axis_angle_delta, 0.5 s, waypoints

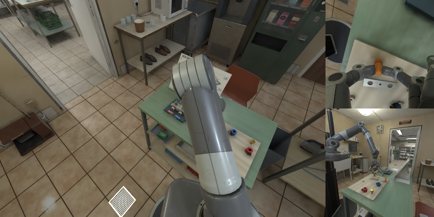R 533 36 46, 2 0 -100, 100 -9 2, 11, tips 0 -21 157, 30 116 164, 0 14 159, -30 113 166. Base. Camera 14 176 877, 61 16 -78, 25 -97 0

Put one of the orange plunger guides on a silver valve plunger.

position: 0.0 0.0 2.3; gripper: 0.0; thumb: 0.0 0.5 -0.2; index: 0.0 -1.5 1.0; middle: 0.0 -0.8 -0.4; ring: 0.0 -1.0 0.7
base: 0.0 0.0 0.0
